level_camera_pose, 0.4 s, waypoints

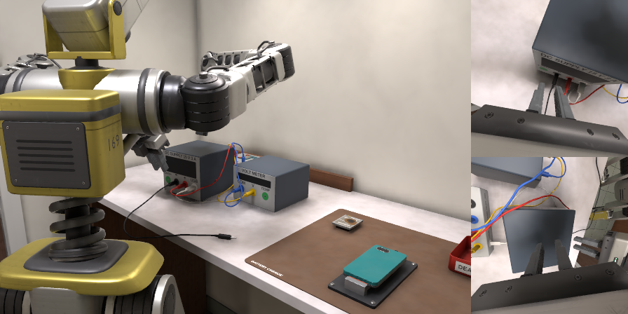R -102 244 1190, -17 96 -23, -37 -28 -89, 23. L -220 332 1117, 25 88 41, 85 0 -52, 21. Base. Camera 435, 0 26 96, 100 0 0
R474561548483596477463472411023 L445583529525588541585500448021 B500500500

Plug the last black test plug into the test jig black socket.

R485558521510595471461477411023 L424572541503589546600501493097
